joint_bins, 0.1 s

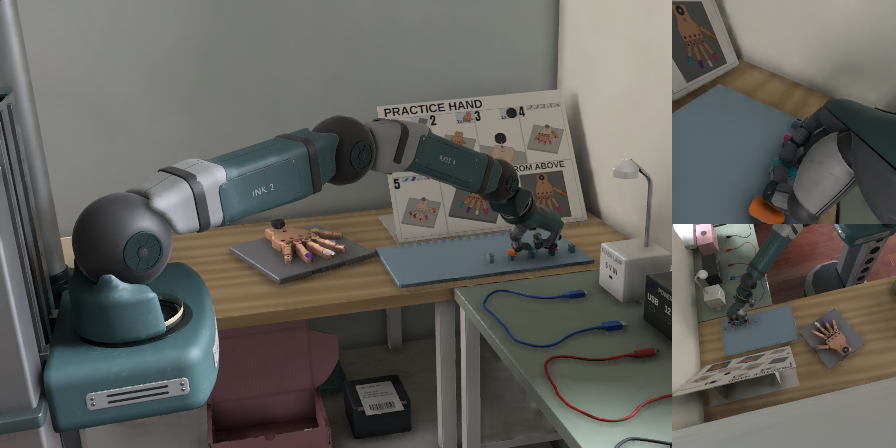R joints -26 77 39 21 38, 783 394 20, 2 42 -91, 100 -5 0, 2, tips 18 34 106, 19 57 108, 6 44 69. Torso joints 568. Base. Camera 125 -933 591, 19 93 -32, 97 -22 -6

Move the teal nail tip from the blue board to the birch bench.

128 128 128 128 128 0 128 128 128 128 128 128 128 128 128 128 128 128 128
